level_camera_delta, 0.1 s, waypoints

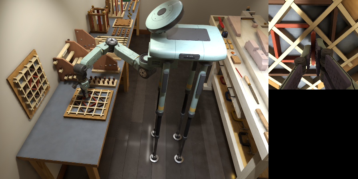R -380 1064 1099, 0 100 0, -63 0 78, 7. Base. Camera 1133, -1 68 74, 100 1 0

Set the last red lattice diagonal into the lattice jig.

R501509500500502500493 B500500500
